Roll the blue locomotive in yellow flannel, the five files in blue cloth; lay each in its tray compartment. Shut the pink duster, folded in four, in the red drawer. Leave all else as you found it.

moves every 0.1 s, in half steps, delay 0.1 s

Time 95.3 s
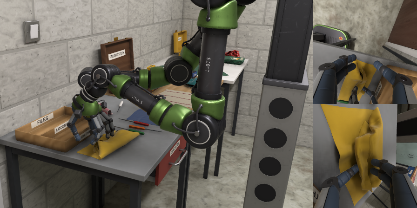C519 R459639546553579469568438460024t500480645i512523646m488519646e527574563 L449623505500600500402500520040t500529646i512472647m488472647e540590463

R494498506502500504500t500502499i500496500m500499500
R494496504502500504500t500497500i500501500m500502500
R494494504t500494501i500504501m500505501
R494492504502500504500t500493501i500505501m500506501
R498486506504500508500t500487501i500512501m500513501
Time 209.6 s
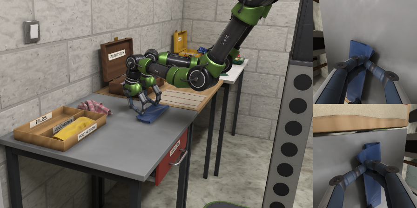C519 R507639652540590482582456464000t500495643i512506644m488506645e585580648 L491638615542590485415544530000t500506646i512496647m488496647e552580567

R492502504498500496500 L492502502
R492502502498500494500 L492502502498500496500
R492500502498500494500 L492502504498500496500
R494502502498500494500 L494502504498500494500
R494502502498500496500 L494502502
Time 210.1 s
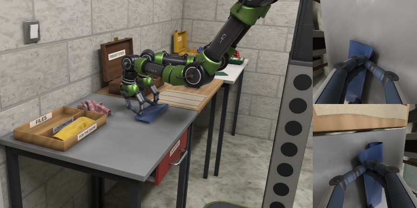C519 R505639653544588481580452464000t500495643i512506644m488506645e580577649 L489639616545588484417548529000t500506646i512496647m488496647e548577569

L496500502500500496500
R500500500
L502498500500500500500
hold
hold
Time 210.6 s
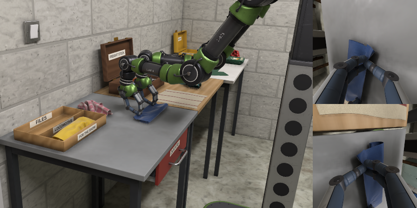C519 R504640653546587480579450465000t500495643i512506644m488506645e578576649 L488639617548586483419551529000t500506646i512496647m488496647e546575571

hold
hold
hold
R502498498
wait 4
R500498500498498500500 L498500500
R498500500 L494500502t500485492
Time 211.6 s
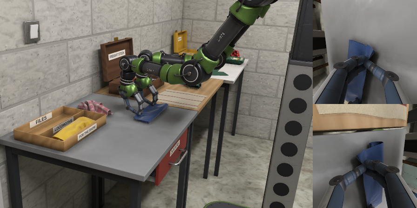C519 R504640653545587480579450465000t500495643i512506644m488506645e578576649 L488639617547586483418550529000t500506646i512496647m488496647e546576571

R498500502t500504498i500497499m500497499 L492500502500502500500t500491495i500506496m500507496
R498498502t500495501i500504501m500505501 L494498502t500502498i500496499m500496499
R496496502t500488503i500510502m500510502 L496498502t500510500i500489500m500488500
R496496502t500487503i500511502m500511502 L496498500t500512500i500487500m500487500
R494494502t500491502i500507501m500507501 L494496502500500502500t500511501i500490501m500489500
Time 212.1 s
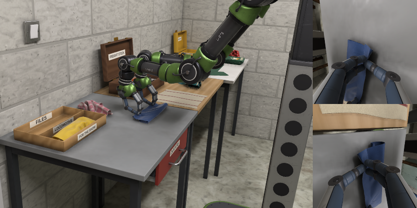C519 R503640654546587480580450466002t500491644i512509645m488510646e577575650 L486639617547586483419550529000t500508644i512493646m488493646e545574572

R492492504502500504500t500497500 L490492504502500506500t500505500m500495500
R490484504504502510500 L490484504504500512500t500501500i500499500
R492478502508502516500 L492478504506500516500
R496472500510502520500 L498472502508502522500
R500470498512502524500t500495500i500505500m500505500 L502470500510504524500t500505500i500495500m500495500
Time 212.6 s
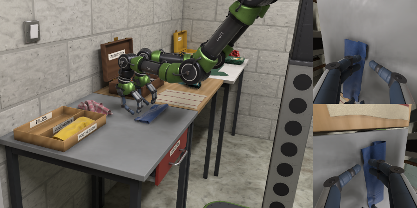C519 R500637655541589481582455464017t500483645i512516646m488516647e578576649 L484637618542589484416545530018t500518645i512483646m488483646e546575571

R508474496512502526500t500487500i500513500m500513500 L508474498510504526500t500513500i500486500m500486500
R516480492512504526500t500479500i500521500m500521500 L516480494510504526500t500521500i500478500m500479500
R526484488512504526500 L524486492510506526500t500518500i500481500m500481500
R534486483512502526500 L532488488510506526500t500512500
R542490481510502524500t500496500 L536488485510506524500
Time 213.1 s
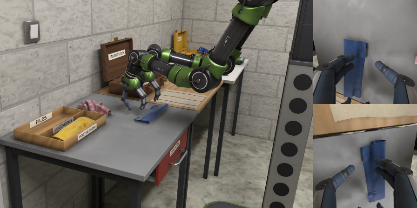C519 R502633654523597489588474459052t500465645i512533647m488534647e590582647 L485633618524597490410526536053t500536645i512465646m488466647e557582565

R542492481510500522500 L538492483510506522500
R538498481508500520500 L534496485508506520500
R534502483508500518500 L530502488508504518500
R532506486508500516500 L528506490508504516500
R532508486508500514500 L528510490506504516500
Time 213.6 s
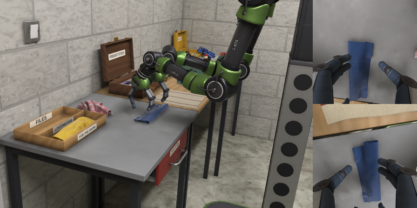C519 R509631650506600496590493457060t500461645i512538646m488538647e607588644 L492631615507600497409508541064t500541645i512460646m488460646e570587555

R530512486506500512500 L528512490506504514500
R528514486504500510500 L526514490506504512500
R520510490 L518510494
R510504496502500504500
hold
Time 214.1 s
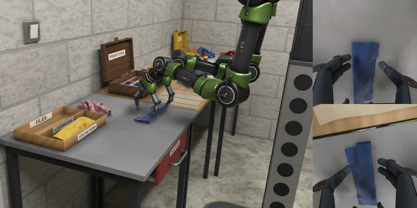C519 R515634647498600501590502457060t500461645i512538646m488538647e618589644 L497634613497600501410497543064t500541645i512460646m488460646e579589548

hold
R502500500
hold
hold
L504498498
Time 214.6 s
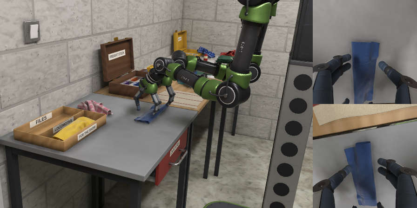C519 R515634647497600501590503457060t500461645i512538646m488538647e619589644 L497634613497600502410497544064t500541645i512460646m488460646e579589548

L504498498
hold
hold
hold
R500506498500498500500 L506506500500496500500
R500514496 L510514500500494500500
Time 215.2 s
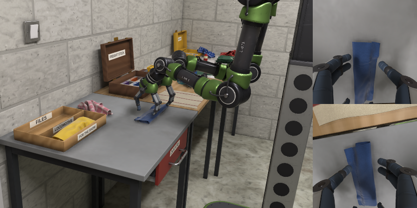C519 R515634647497600501590503457060t500461645i512538646m488538647e619589644 L498634613497600502410497543064t500541645i512460646m488460646e580589548

R500520496500496500500 L512520500500494500500
R500522498500496500500 L510522500500494500500
R500524498500494500500 L508522500
R502524500 L506524500500496500500
R502520500500496500500 L504520500
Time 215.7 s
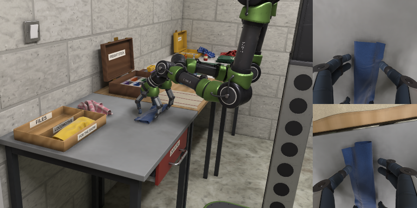C519 R515639647497600501592503460060t500461645i512538646m488538647e619589644 L499639613497600501408497540064t500541645i512460646m488460646e581589547

R502518500 L502518500500498500500
L502512500500498500500
R502506500
hold
hold
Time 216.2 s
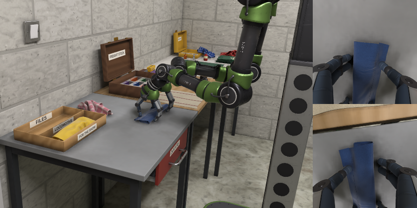C519 R515642647497600501592503461060t500461645i512538646m488538647e619589644 L500642613497600501408497538064t500541645i512460646m488460646e581589547

hold
Rt500505500i500495500m500495500 Lt500495500i500505500m500505500
hold
R500498498t500505500i500495500m500495500 Lt500495500i500505500m500505500
Rt500505500i500495500m500495500 Lt500495500i500505500m500505500
Rt500505500i500495500m500495500 Lt500495500i500505500m500505500
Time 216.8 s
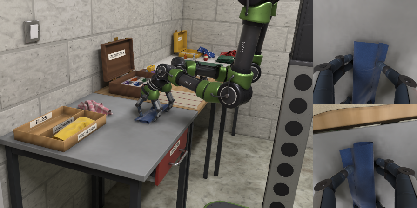C519 R515642647497600501592503461050t500466645i512533646m488533647e619589644 L500642613497600501408497538054t500536645i512465646m488465646e581589547

Rt500505500i500495500m500495500 Lt500495500i500505500m500505500
Rt500505500i500495500m500495500 Lt500495500i500505500m500505500
Rt500505500i500495500m500495500 Lt500495500i500505500m500505500
Rt500505500i500495500m500495500 Lt500495500i500505500m500505500
Rt500505500i500495500m500495500 Lt500495500i500505500m500505500
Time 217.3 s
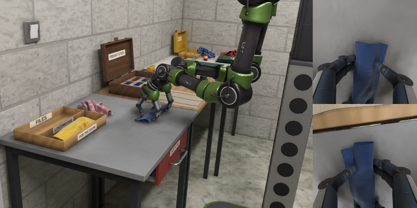C519 R515642647497600501592503461036t500473645i512526646m488526647e619589644 L500642613497600501408497538042t500530646i512472646m488470647e581589547

Rt500505500i500495500m500495500 Lt500495500i500505500m500505500
Rt500505500i500495500m500495500 Lt500495500i500505500m500505500
Rt500505500i500495500m500495500 Lt500495500i500505500m500505500
Rt500505500i500495500m500495500 Lt500495500i500505500m500505500
R502500500t500506500i500495500m500494500 Lt500495500i500505500m500506500
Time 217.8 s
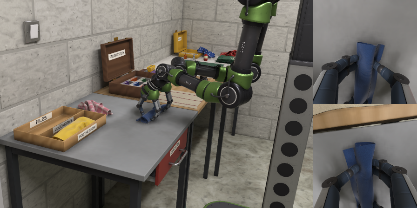C519 R515642647497600501592503461025t500479646i512521647m488520647e619589644 L500642613497600501408497538029t500523646i512478647m488476647e581589547

Rt500501499i500494499m500494499 Lt500494500i500505500m500506500
Rt500501499i500493499m500493499 Lt500494500i500506500m500507500
Ri500493499m500492499 Lt500498499m500507499
Ri500493499 L500502498t500499499i500507499m500503499
Rt500502499i500493499m500492499 Li500508499
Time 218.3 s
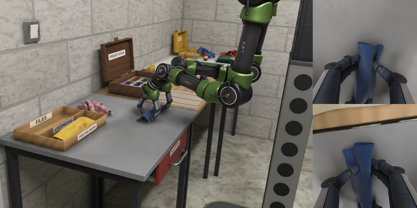C519 R515642647497600501592503461024t500477646i512518647m488517648e619589644 L500642613497600501408497538025t500522647i512481648m488479648e581589547

Rt500502499i500493499m500497498 Li500508499
Rt500505499i500496499m500495498 Lt500493498i500505498m500506498
Rt500510497i500493497m500492497 Lt500488496i500509496m500509497
Rt500515496i500490496m500489496 Lt500485494i500511495m500511496
Ri500489496m500488496 Lt500487495i500510496m500510497
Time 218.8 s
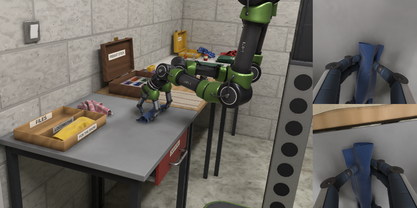C519 R515642647497600501592503461023t500476646i512517647m488515647e619589644 L499642613497600501408497538023t500522646i512483647m488481647e581589547

Rt500513496 Lt500493498i500506498m500505499
Rt500508498i500494498m500491497 Lt500497500i500503500m500503500
Rt500504499i500497499m500494498 Li500502500
hold
hold
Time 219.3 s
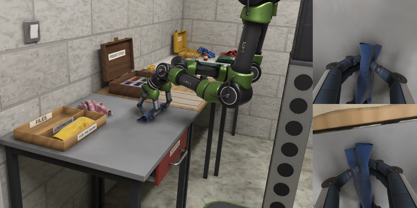C519 R515641647496600501592504461017t500480645i512514646m488514647e619589644 L499641613497600501408496538016t500517644i512486646m488484646e581589547

hold
hold
hold
hold
hold
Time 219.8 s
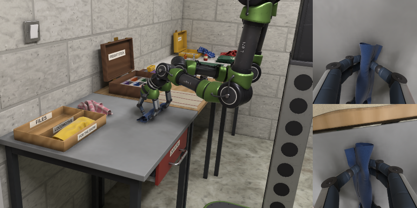C519 R515641647496600501592504462017t500480645i512513646m488514647e619589644 L499641613497600501408496538016t500517644i512486646m488484646e581589547

hold
hold
hold
hold
hold
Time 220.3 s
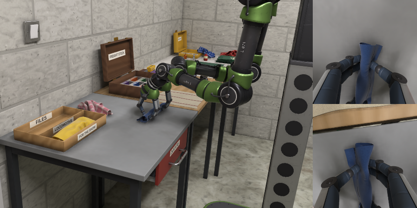C519 R515641647496600501592504462017t500480645i512513646m488514647e619589644 L499641613497600501408496538016t500517644i512486646m488484646e581589547

hold
hold
hold
hold
hold
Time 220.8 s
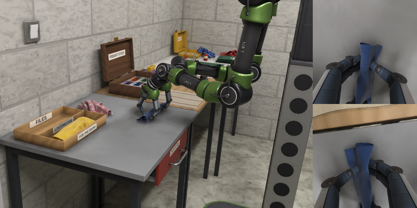C519 R515641647496600501592504462017t500480644i512513646m488514647e619589644 L499641613497600501408496538016t500518644i512485646m488484646e581589547

hold
hold
hold
hold
hold
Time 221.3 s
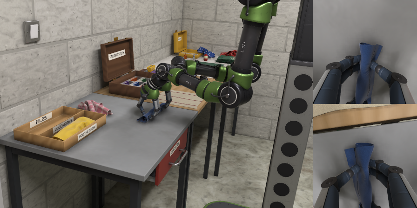C519 R515641647496600501592504462017t500480644i512513646m488514647e619589644 L499641613497600501408496538016t500518644i512485646m488484646e581589547

hold
hold
hold
hold
hold
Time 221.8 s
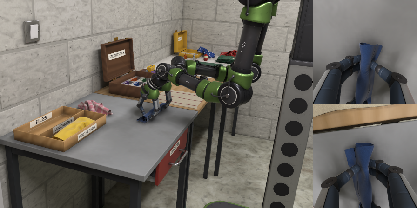C519 R515641647497600501592504461017t500480644i512513646m488514647e619589644 L499641613497600501408496538016t500518644i512485646m488484646e581589547

hold
R504506500 L504504498
R504502500 L504502498
R504500500 L504498500
R504498500 L502496500
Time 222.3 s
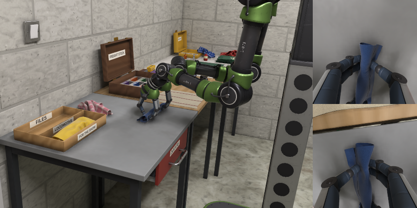C519 R515641647497600501592503461017t500480644i512513646m488514647e619589644 L499641613497600501408496538016t500518644i512486646m488484646e581589547

R504494500 L502494500t500497499
R504492500 L502490498t500497499m500503499
R502488500 L502486498t500496499i500503499m500503499
R502484498t500503499i500498499m500496498 L502484498t500496499i500504499m500504499
R502480498t500504499i500497499m500496499 L502480500t500495499i500504499m500504499
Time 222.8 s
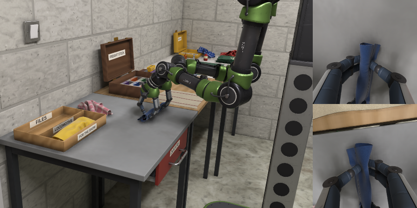C519 R515639647497600501592503462010t500483644i512511645m488510645e619589644 L499639613497600501408497538013t500516644i512487646m488486646e581589547

R502478498t500504499i500497499m500496499 L502478500t500494498i500505498m500505498
R500476500t500504499i500497499 L502476500m500504499
R500478500t500504499i500496499m500496499 L502478500t500494498i500506498m500505498
Rt500504499i500496499m500496499 L500482500t500493497
R502492500t500504499i500496499m500496499 Li500507498m500506498
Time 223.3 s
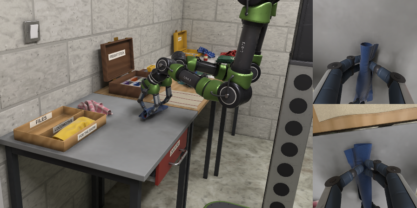C519 R515635647497600501592503461000t500489642i512507644m488505644e619589644 L500635613497600501408497538009t500514644i512488645m488487646e581589547

Rt500498503i500501503m500501503 Lt500492497m500507498
Ri500501503m500502503
Rt500499503i500500503m500501503
Rt500502501i500497501
Rt500504500m500499500
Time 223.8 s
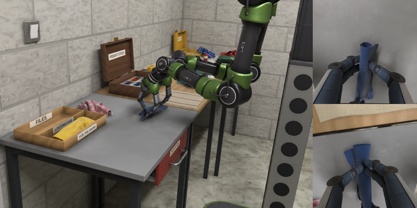C519 R515634647497600501592503461000t500488645i512506647m488505647e618589644 L499634613497600501408497538009t500514643i512489646m488487646e580589547

Rt500505500
Rt500505500
Rt500503498i500496498m500497498
Rt500506497i500494497m500494498
Rt500507496i500493496m500493497
Rt500503499i500497499m500497499
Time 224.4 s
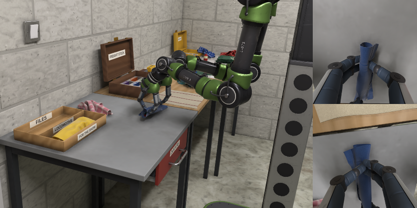C519 R515634647497600501592503461000t500494644i512502646m488503646e618589644 L499634613497600501408497538009t500514643i512489646m488487646e580589547

R496498494t500498500i500503500m500503500
R490500488t500484502i500516502m500515502
R486502484t500476501i500529501m500528501
R484502484500500498500t500473500i500525500m500530500
R488500488i500521499
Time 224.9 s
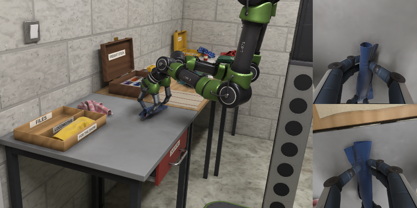C519 R513635645498600501592503462026t500477646i512520647m488520647e617589644 L499634613497600501408497538009t500514643i512489646m488487646e580589547

R492500490
R496500494t500496500
hold
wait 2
R502504500
R502512500
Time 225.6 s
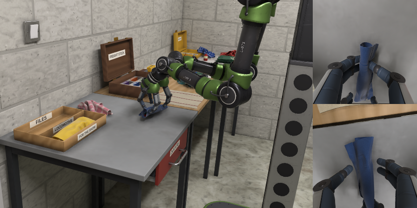C519 R511635644498600501592502461056t500463645i512536646m488536646e614589643 L499634613497600501408497538009t500514643i512489646m488487646e580589547

R502522500
R502526500
R502526500
R502522500
R502518498
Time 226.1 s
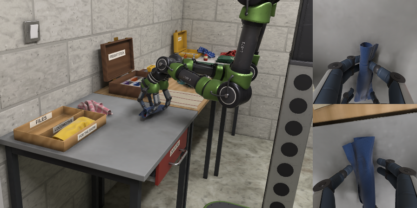C519 R511639644498600501592502461056t500463645i512536646m488536646e615589643 L499634613497600501408497538009t500514643i512489646m488487646e580589547

R502514498
R502510500
R502506500
hold
hold
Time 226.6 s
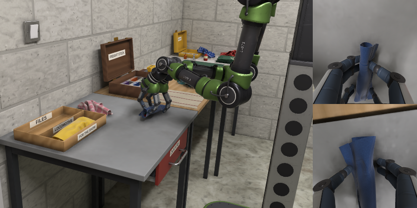C519 R511643644498600501592502461056t500463645i512536646m488536646e615589643 L499634613497600501408497538009t500514643i512489646m488487646e580589547

hold
Rt500505500i500495500m500495500
R502498500498498500500
Rt500505500
Rt500505500i500495500m500495500
Rt500505500i500495500m500495500
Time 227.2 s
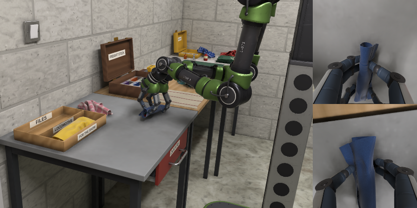C519 R511643644498600500593501462047t500468645i512531646m488531646e615589643 L499634613497600501408497538009t500514643i512489646m488487646e580589547

Rt500505500i500495500m500495500
Rt500505500i500495500m500495500
Rt500505500i500495500m500495500
Rt500505500i500495500m500495500
R502500498t500505500i500496500m500495500
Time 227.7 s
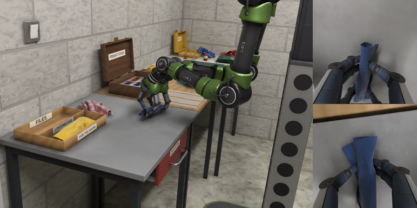C519 R511643644498600500593501462032t500475645i512524646m488524646e615589643 L499634613497600501408497538009t500514643i512489646m488487646e580589547

Rt500505500i500496500m500495500
Rt500505500i500495500m500495500
Rt500505500m500495500
Rt500506500i500495500m500495500
Rt500506500i500495500m500495500
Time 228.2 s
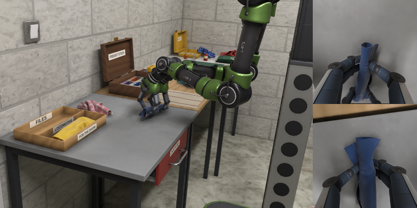C519 R511643644498600500593502462021t500480646i512519647m488518647e615589643 L499634613497600501408497538008t500514644i512489646m488487646e580589547

R502500500t500506500i500495500m500494500
Rt500506500i500495500m500494500 Li500507497
Rt500507500i500494500m500494500 Li500506498
Rt500502499i500493499m500493499 Lt500497499i500503499m500503499
Ri500492499m500492499
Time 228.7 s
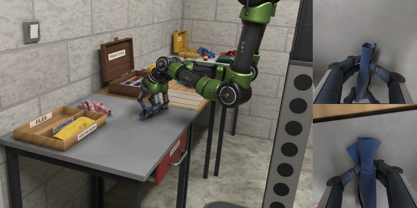C519 R511642644498600500593502462013t500485647i512516648m488514648e615589643 L499634613497600501408497538009t500514644i512489646m488487646e580589547

Ri500491498m500491498 Lt500496499i500504499m500504499
Rt500502499i500492499m500491499 Lt500495498i500505498m500505498
Ri500492499m500491499 Lt500494498m500506498
Rt500507498i500495498m500494498 Lt500493498i500506498m500507498
Rt500513496i500491496m500491496 Lt500492497i500507497
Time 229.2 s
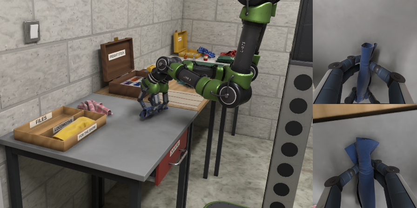C519 R512642643498600500593501462013t500481647i512511649m488510649e615589643 L499634613497600501408497538009t500514644i512489646m488487646e580589547

Rt500517493i500488494m500487493 Lm500508497
Rt500518493i500487494 Lt500491497i500508497
Rm500487494
hold
hold
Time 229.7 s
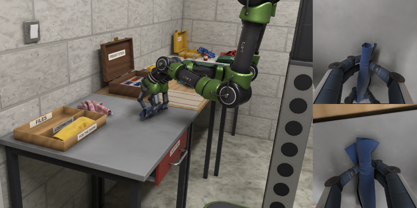C519 R511642644498600500593501462012t500482646i512512648m488510648e615589643 L499634613497600501408497538008t500513644i512489646m488487646e580589548

L502498500
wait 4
R502498500500502500500
R502496500502502500500 L502498500500500502500
R502490500
R500484500
R502480500500500502500
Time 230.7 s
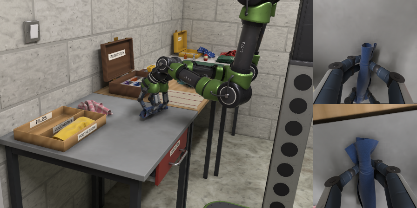C519 R511642644498600501592502461012t500482646i512512648m488510648e615589643 L499634613497600501408496538008t500513644i512489646m488487646e581589547

R502478500
R502476500 L500496500
R500476500 L500494500
R500476498 L500490500
R500476500500500502500 L500488500
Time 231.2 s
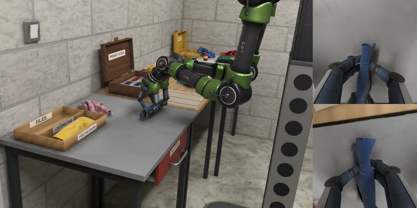C519 R511637644498600501592502461012t500482646i512512648m488510648e615589643 L499633613497600501408496538008t500513644i512489646m488488645e580589547

R500476500 L500484500t500493497i500506497m500506498
R500476500 L500482500t500496499i500503499m500503500
R500476500 L498480502t500497499m500502500
R500478500 L498480502
R500484502 L500484500
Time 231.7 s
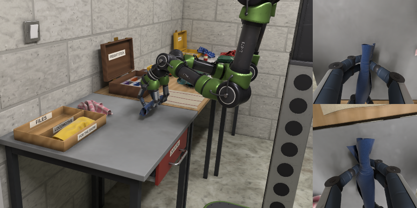C519 R511632644497600501592503461012t500483646i512512648m488510648e615589643 L499630613497600501408496538009t500514644i512489646m488487646e580589548

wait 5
Lm500503499
hold
Lt500496499
hold
hold
